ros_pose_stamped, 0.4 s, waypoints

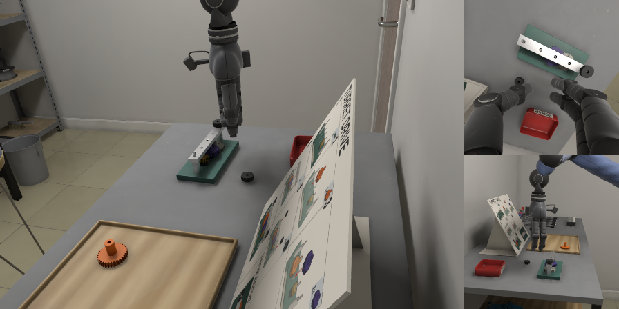R 797 -15 932, 1 -1 -100, -1 100 -1, 33, tips 0 -28 176, 15 27 178, -15 27 178. Base. Camera 796 -805 1282, -1 88 -48, 100 -4 -8
pose: {position: {x: 0.7968, y: -0.0151, z: 0.9321}, orientation: {x: -0.003, y: 1.000, z: -0.004, w: 0.004}}
gripper: {position: 0.0331}
thumb: {thumb_x: 0.0000, thumb_y: -0.0284, thumb_z: 0.1762}
index: {index_x: 0.0152, index_y: 0.0273, index_z: 0.1779}
middle: {middle_x: -0.0152, middle_y: 0.0271, middle_z: 0.1778}
base: {forward: 0.0000, left: 0.0000, turn_left: 0.000}

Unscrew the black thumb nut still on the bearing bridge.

pose: {position: {x: 0.7773, y: 0.0427, z: 0.9507}, orientation: {x: 0.336, y: 0.942, z: -0.005, w: 0.003}}
thumb: {thumb_x: 0.0000, thumb_y: -0.0278, thumb_z: 0.1761}
index: {index_x: 0.0152, index_y: 0.0274, index_z: 0.1778}
middle: {middle_x: -0.0152, middle_y: 0.0266, middle_z: 0.1778}
